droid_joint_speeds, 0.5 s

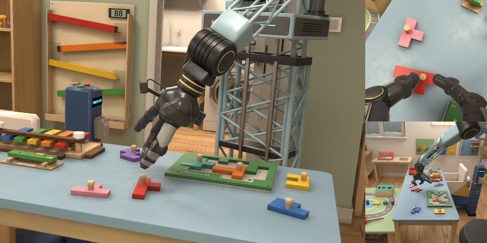R joints -57 76 -47 92 39 27 139, 769 191 80, 27 -39 -88, -71 -70 9, 22, tips 0 -24 176, 30 124 157, 0 22 178, -30 125 157. Torso joints 674. Camera 1534 885 388, -77 -60 -21, -62 78 6

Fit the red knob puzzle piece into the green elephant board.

[0.04, 0.09, 0.03, -0.08, 0.02, -0.02, 0.02, 0.86, 0.000, 0.000, 0.000, 0.000, 0.000, 0.000, 0.000, 0.000, 0.000, 0.000, 0.000, 0.000, 0.000]
